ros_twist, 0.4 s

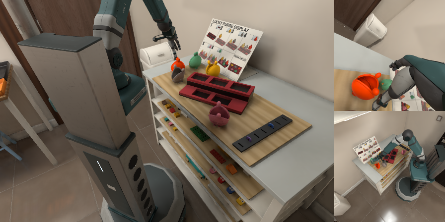R 627 -29 956, 8 -25 -96, 96 28 1, 96, tips 15 -13 123, 21 105 124, 4 106 126. Base. Camera -439 -507 1440, 67 38 -63, 42 -90 -9

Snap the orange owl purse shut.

twist: {linear: {x: -0.010, y: 0.001, z: -0.046}, angular: {x: -0.07, y: -0.01, z: 0.08}}
gripper: {position: 0.096}
thumb: {thumb_x: 0.000, thumb_y: 0.003, thumb_z: -0.001}
index: {index_x: 0.000, index_y: 0.000, index_z: 0.000}
middle: {middle_x: 0.000, middle_y: 0.000, middle_z: 0.000}
cmd_vel: {linear: {x: 0.000, y: 0.000}, angular: {z: 0.000}}
